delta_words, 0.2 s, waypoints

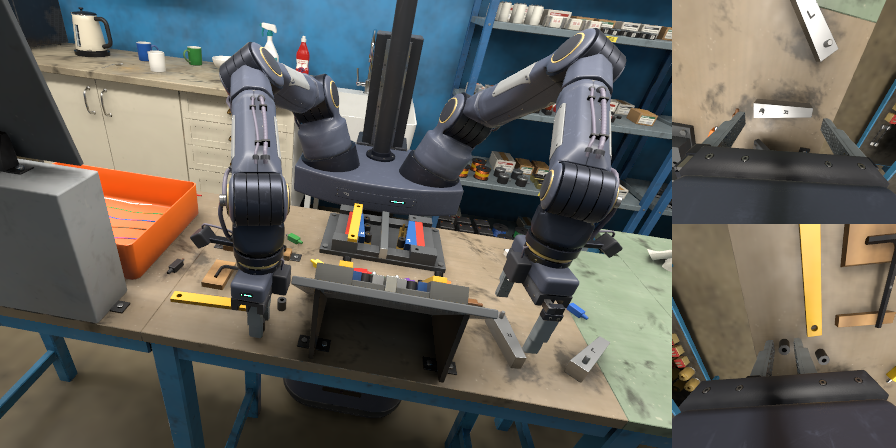R -77 468 440, 0 100 0, 13 0 99, 28. L 334 417 443, 0 100 0, -2 0 -100, 110. Base. Camera 487, 5 52 85, 100 -10 0

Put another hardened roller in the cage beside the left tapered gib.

R right 0 tipaway 0 close 28 L right 1 B500501500
